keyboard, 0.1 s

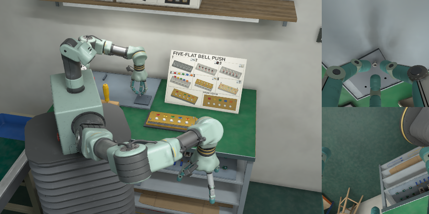R 147 977 872, 0 100 0, -30 0 96, 142, tips 0 -82 147, 71 41 147, -71 41 147. L -118 1204 1762, 0 100 -1, 21 1 98, 18, tips 0 17 146, 15 -8 147, -15 -9 147. Base. Camera 1254, 0 60 80, 100 0 0

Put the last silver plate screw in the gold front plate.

-
